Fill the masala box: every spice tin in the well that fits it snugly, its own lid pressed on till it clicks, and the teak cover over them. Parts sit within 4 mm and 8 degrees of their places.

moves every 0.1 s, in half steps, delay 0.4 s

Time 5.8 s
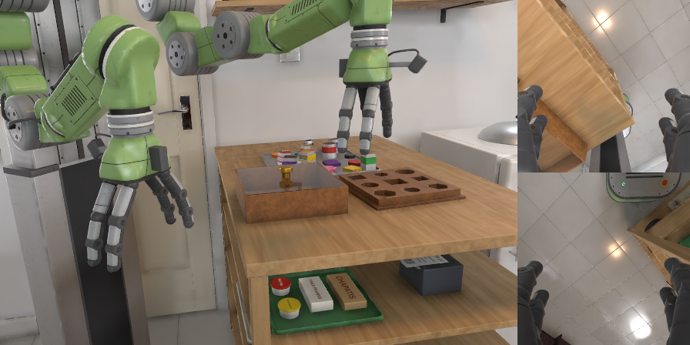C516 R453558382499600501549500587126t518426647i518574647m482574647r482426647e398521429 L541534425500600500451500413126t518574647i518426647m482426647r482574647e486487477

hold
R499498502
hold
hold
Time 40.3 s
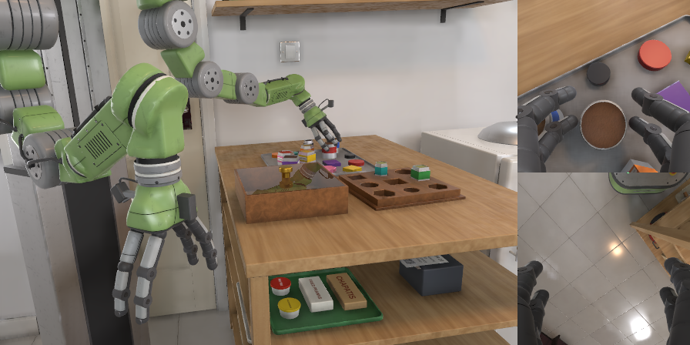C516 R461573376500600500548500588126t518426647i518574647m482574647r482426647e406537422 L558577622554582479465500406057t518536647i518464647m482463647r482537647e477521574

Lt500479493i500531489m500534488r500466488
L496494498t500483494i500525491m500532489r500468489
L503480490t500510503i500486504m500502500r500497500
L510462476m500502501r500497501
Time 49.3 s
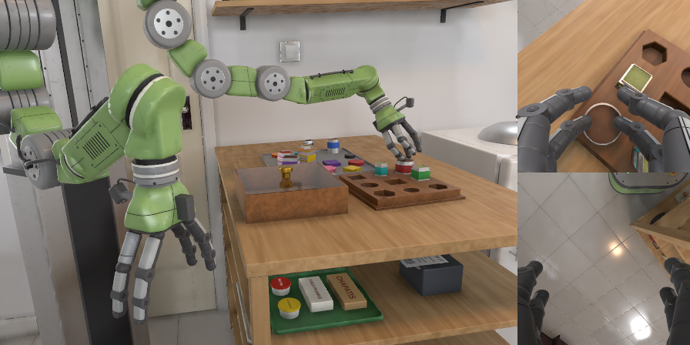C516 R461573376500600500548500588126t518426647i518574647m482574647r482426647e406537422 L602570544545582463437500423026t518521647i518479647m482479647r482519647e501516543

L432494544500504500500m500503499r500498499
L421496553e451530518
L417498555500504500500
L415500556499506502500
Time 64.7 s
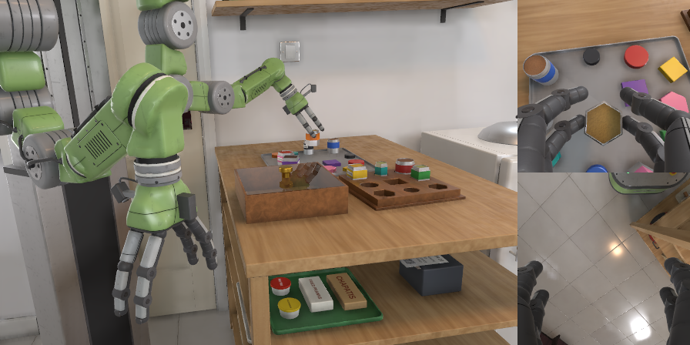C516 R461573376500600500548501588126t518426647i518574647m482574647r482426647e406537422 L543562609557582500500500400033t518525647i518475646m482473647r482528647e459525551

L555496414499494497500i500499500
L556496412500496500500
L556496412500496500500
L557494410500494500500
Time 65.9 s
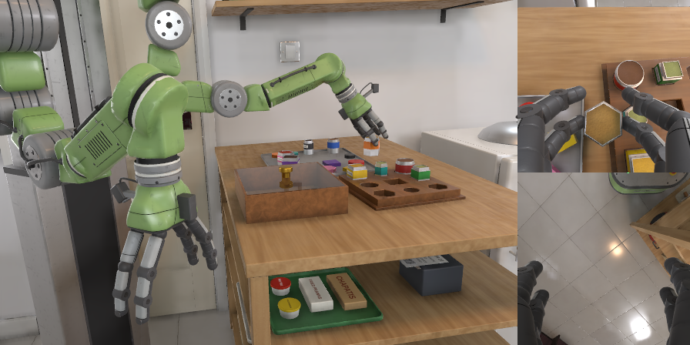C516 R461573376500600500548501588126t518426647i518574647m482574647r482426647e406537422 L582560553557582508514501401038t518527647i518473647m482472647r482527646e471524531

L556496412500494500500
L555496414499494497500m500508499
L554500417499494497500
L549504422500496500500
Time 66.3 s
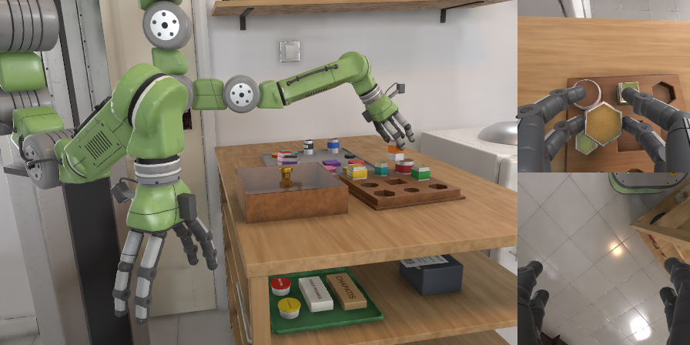C516 R461573376500600500548500588126t518426647i518574647m482574647r482426647e406537422 L593559537557582510517500401038t518527647i518473647m482472646r482528647e481521526

L538506441500496500500r500492498
L524506460m500508498
L510504480
hold
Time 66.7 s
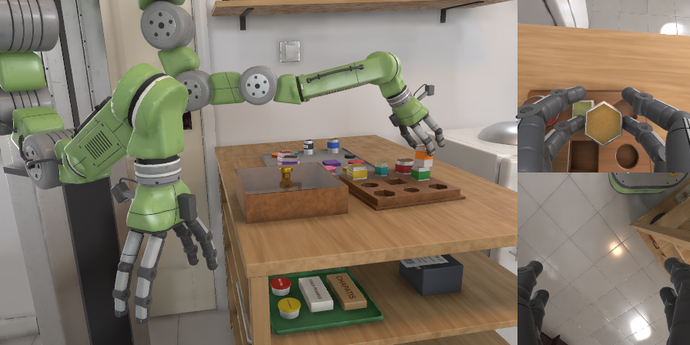C516 R461573376500600500548500588126t518426647i518574647m482574647r482426647e406537422 L607560516556582513522500402038t518527647i518473647m482473647r482528647e493515518

L497498501r500491498
hold
hold
L500514500e503494499
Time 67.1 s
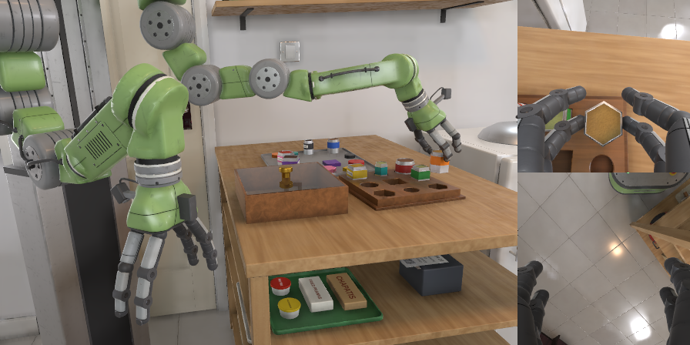C516 R461573376500600500548500588126t518426647i518574647m482574647r482426647e406537422 L612562509555582514524501403038t518527647i518473647m482473647r482528647e500511512

L501532503500498500500m500509498
L498542504
L497542501m500509497
L496534500r500490498
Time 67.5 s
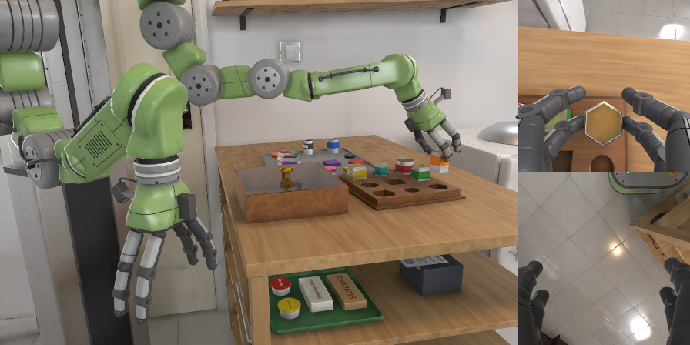C516 R461573376500600500548500588126t518426647i518574647m482574647r482426647e406537422 L612562509556582514523500403038t518527647i518473647m482473647r482528647e500511512

L496522500
L496514500
L498510499t500503500i500497500m500506498r500493498
L497510501t500509500i500492500m500500499r500500499
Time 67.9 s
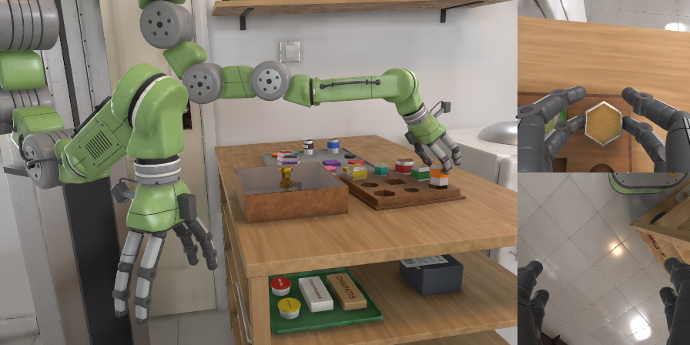C516 R461573376500600500548500588126t518426647i518574647m482574647r482426647e406537422 L612571509555582514524500403038t518527647i518473647m482473647r482528647e501512512

L497508501500500500500t500509500i500491500m500497499r500503499
L497504501m500496500r500504500
Lt500503500m500495500r500505500
Lm500494501r500506501
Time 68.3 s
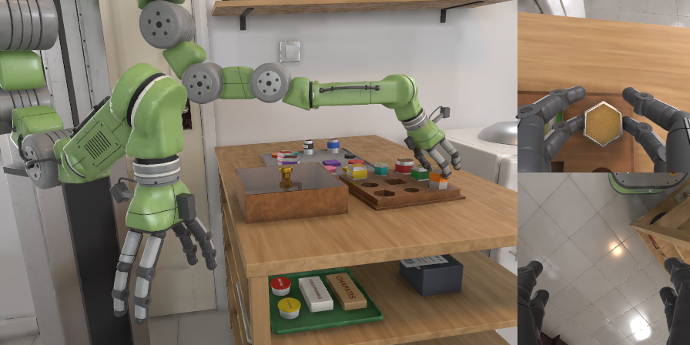C516 R461573376500600500548500588126t518426647i518574647m482574647r482426647e406537422 L612573509556582514524500403040t518528647i518472647m482472646r482527646e501513512

Lm500495501
Lr500504500
L498496499r500502500
L498480499
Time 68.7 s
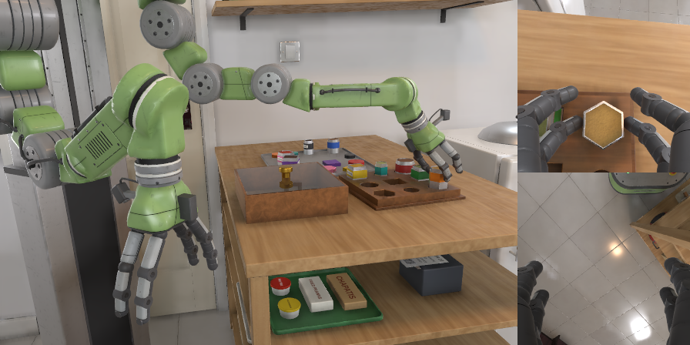C516 R461573376500600500548500588126t518426647i518574647m482574647r482426647e406537422 L612575509556582514524500403056t518536647i518464647m482468646r482532646e501514512

L497462501t500497500i500503500m500503500r500497500
L497454501t500491500i500508500m500508500r500491500
L496460500t500488500i500512500m500512500r500488500
L496474500t500488500i500512500m500512500r500488500
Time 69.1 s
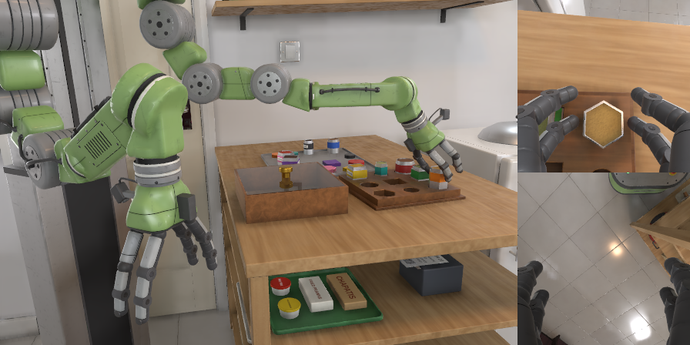C516 R461573376500600500548500588126t518426647i518574647m482574647r482426647e406537422 L612574509556582514524500403056t518537647i518464647m482464646r482536647e501514512

Lt500487500i500512500m500512500r500488500
L500498500t500496499i500506499m500505499r500494499
Lt500484494i500523491m500523491r500477491
Lt500497500i500504500m500503500r500497500
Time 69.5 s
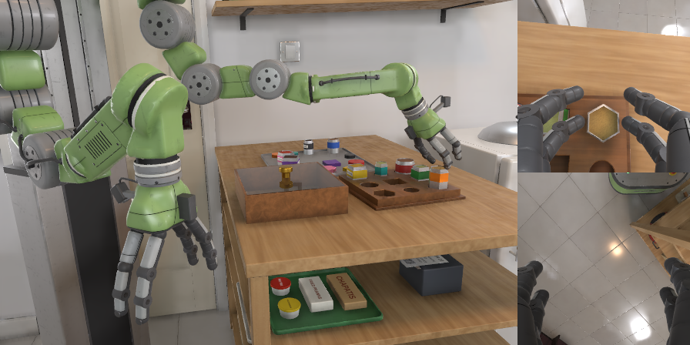C516 R461573376500600500548500588126t518426647i518574647m482574647r482426647e406537422 L612566509556582514524500403038t518527647i518473647m482473647r482527647e501511512

L496498500t500491497i500512496m500512496r500488496
Lt500482492i500523488m500523488r500477488
Lt500504502i500494503m500495503r500505503
Le503506499
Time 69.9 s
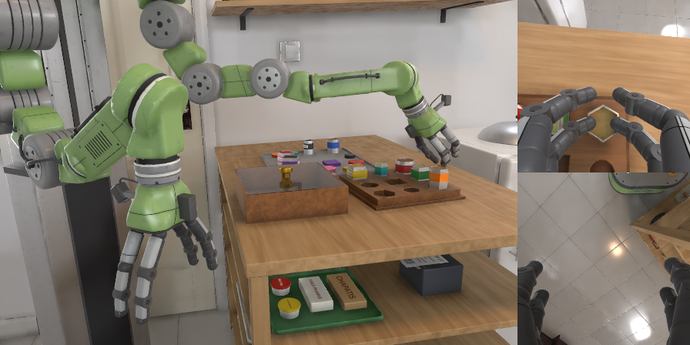C516 R461573376500600500548500588126t518426647i518574647m482574647r482426647e406537422 L612566509556582514524500403016t518516645i518484645m482484645r482516645e501511512

hold
Re503498499 Le503512499
L497498501r500502500
L497502501
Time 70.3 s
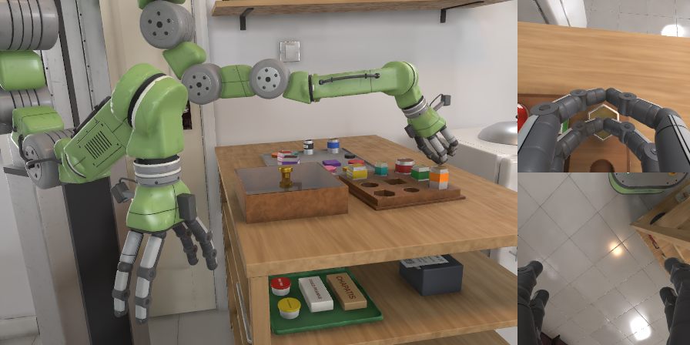C516 R461573376500600500548500588126t518426647i518574647m482574647r482426647e406537422 L612566509556582514524500403000t518507643i518495642m482494642r482506642e501511512

L497510501
L496520500
L496526500
L494538499
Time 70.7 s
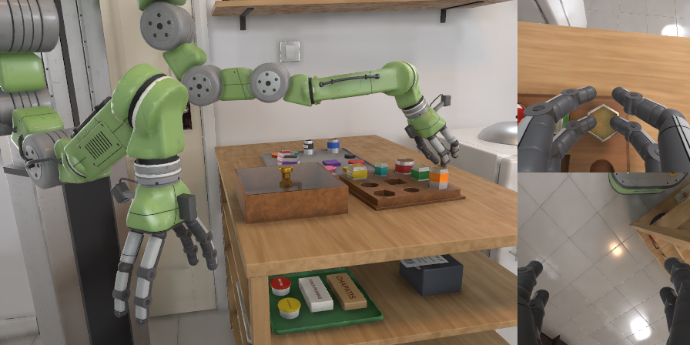C516 R461573376500600500548500588126t518426647i518574647m482574647r482426647e406536422 L612566509556582514524500403016t518516647i518484647m482484647r482515647e501513512

L494546499
L494552499r500501501
L496546500
Lr500502502
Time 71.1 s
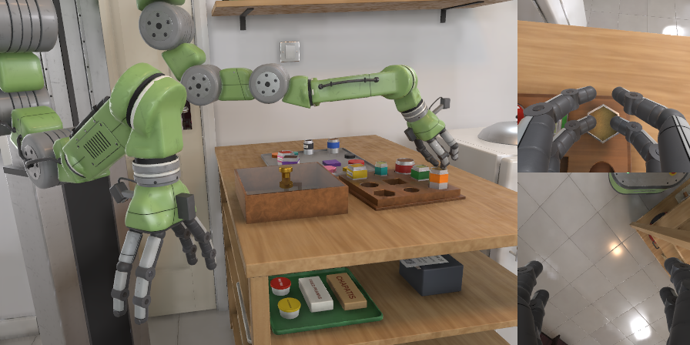C516 R461573376500600500548500588126t518426647i518574647m482574647r482426647e406536422 L612567509556581514524500403016t518516647i518484647m482484646r482516646e501514512

hold
Lr500503502
L495530502m500502501
L495516502
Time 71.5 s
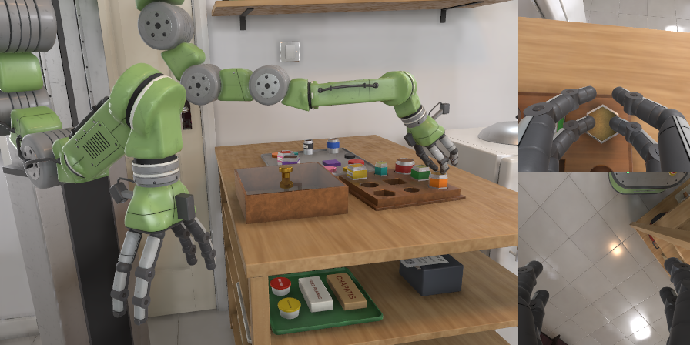C516 R461573376500600500548500588126t518426647i518574647m482574647r482426647e406536422 L612571509557581514524500403016t518516647i518484647m482483646r482515645e501515512

L496500503t500502500i500498500m500500501r500506503
L496488503t500508500i500492500m500492501r500513502
L496478505t500513500i500487500m500484500r500521501
L488476521t500516500i500483500m500482500r500522499
L479482543t500512500r500512499
L471490573r500503499
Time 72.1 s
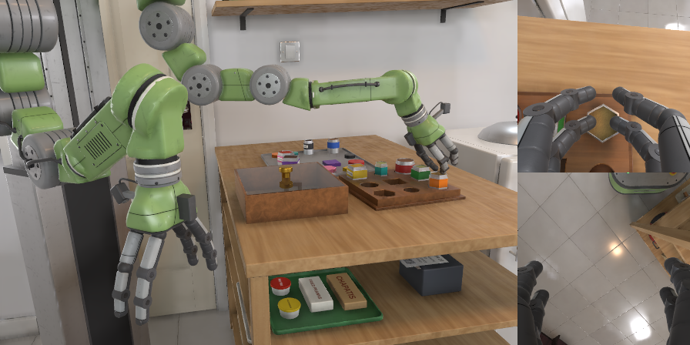C516 R461573376500600500548500588126t518426647i518574647m482574647r482426647e406537422 L612570509556582514524501403018t518517647i518483647m482484647r482516647e501515512

L466494592
L463498602500498500500
L462500606
L462500606
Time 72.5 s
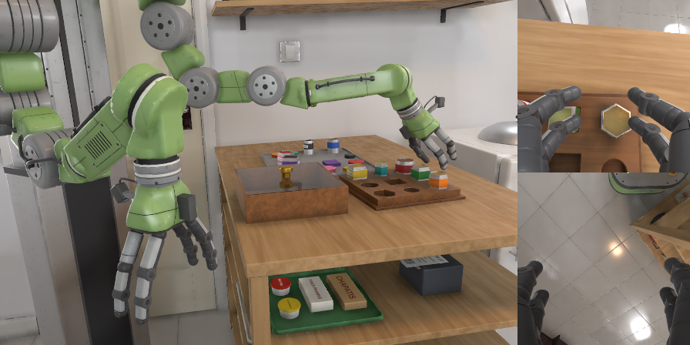C516 R461573376500600500548500588126t518426647i518574647m482574647r482426647e405536423 L610567515556582514524500403052t518534647i518467647m482466647r482538647e498515515

L462498606
L460498605500498500500
L460498605
L460498605
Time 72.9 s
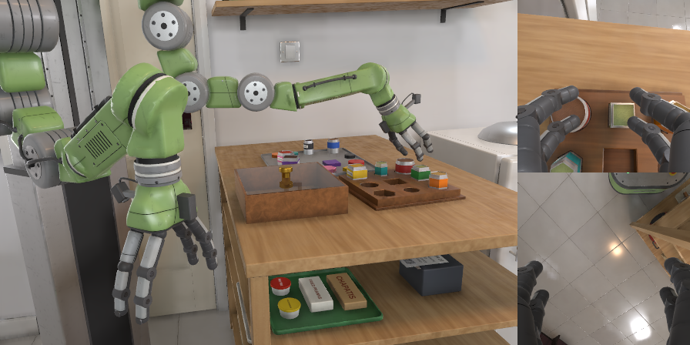C516 R461573376500600500548500588126t518426647i518574647m482574647r482426647e406536422 L602567537556582514525500403054t518535647i518465647m482465647r482536647e491520524

L461498608
L460500605502498501500
L462496606
L460496605500498500500
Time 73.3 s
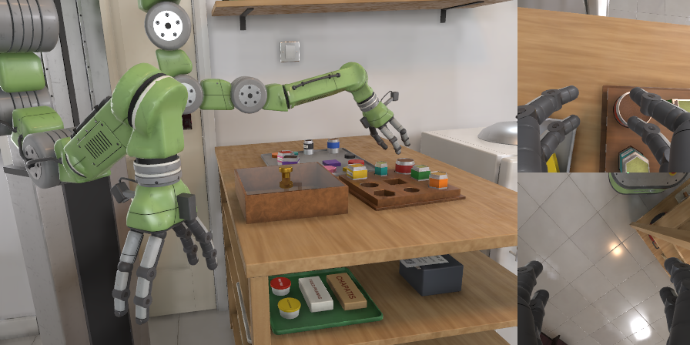C516 R461573376500600500548500588126t518426647i518574647m482574647r482426647e406536422 L594566560556582514525500403054t518535647i518465647m482465647r482536647e485522532

L460498605
L460500605500498500500
L460498605
L460498605
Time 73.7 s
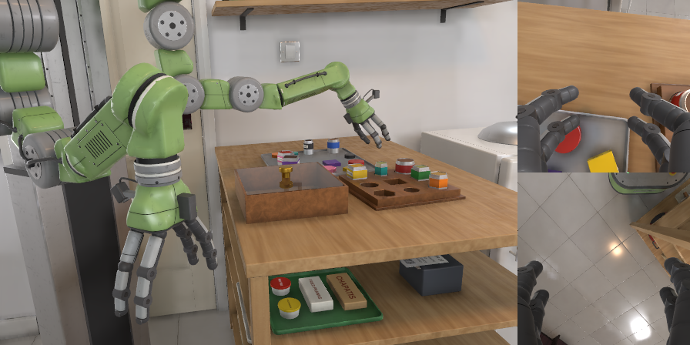C516 R461573376500600500548500588126t518426647i518574647m482574647r482426647e406536422 L586566583556582515526500403054t518535647i518465647m482465647r482536647e481522541

L461498603502498501500
L460496605
L461498603
L462502601501498498500
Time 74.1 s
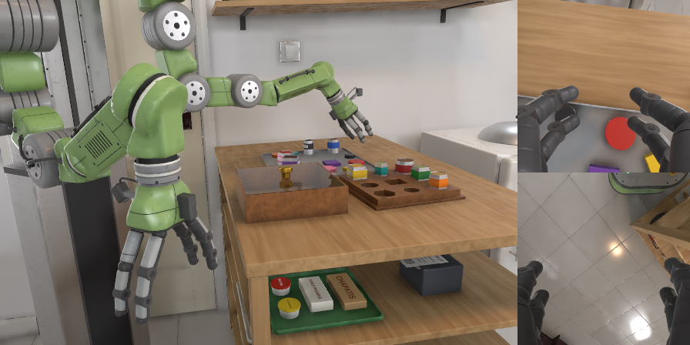C516 R461573376500600500548500588126t518426647i518574647m482574647r482426647e406536422 L578567606555582515527500404054t518535647i518465647m482465647r482536647e480521551

L463504593
L471506573500498500500
L480508550
L488506525
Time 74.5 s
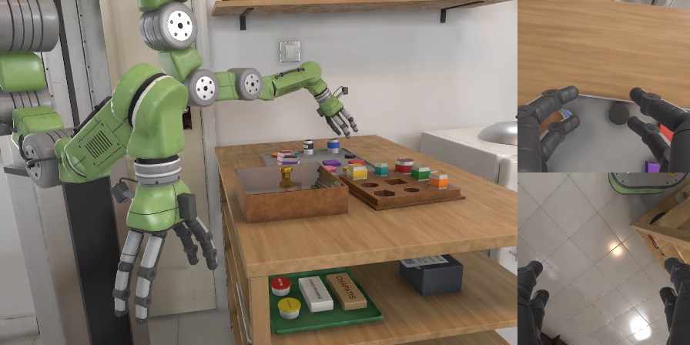C516 R461573376500600500548500588126t518426647i518574647m482574647r482426647e406536422 L570567628555582516528500404054t518535647i518465647m482465647r482536647e480517563

hold
hold
hold
hold
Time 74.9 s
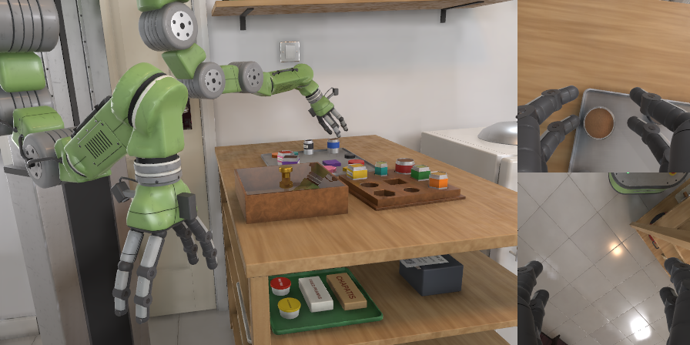C516 R461573376500600500548500588126t518426647i518574647m482574647r482426647e406536422 L565569643555582516528499404054t518535647i518465647m482465647r482536647e481512573

hold
L497516501e502494501
L497534501
L496540500500498500500
L496532498
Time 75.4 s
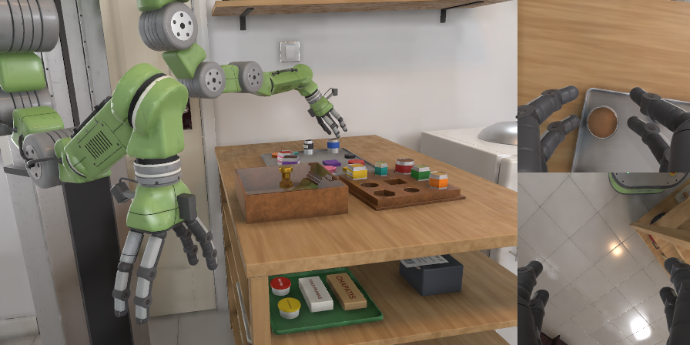C516 R461573376500600500548500588126t518426647i518574647m482574647r482426647e406536422 L565569643555582516529500404054t518535647i518465647m482465647r482536647e481512574

L498516499
hold
L496496498
Lt500497500i500503500m500503500r500497500
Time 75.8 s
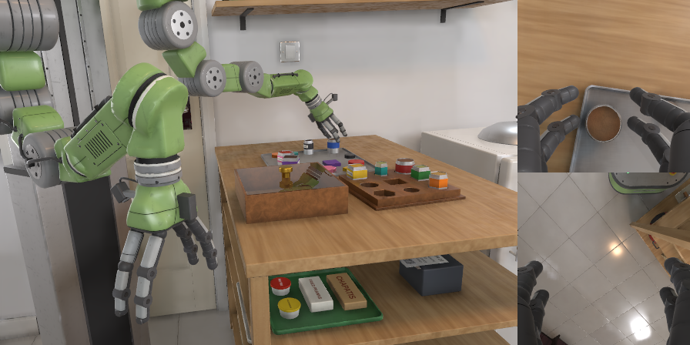C516 R461573376500600500548500588126t518426647i518574647m482574647r482426647e406536422 L565575643555582516529500404054t518535647i518465647m482465647r482536647e481513574

Lt500495500i500505500m500506500r500495500
Lt500495500i500505500r500495500
Lt500494500i500506500m500506500r500495500
Li500505500r500495500
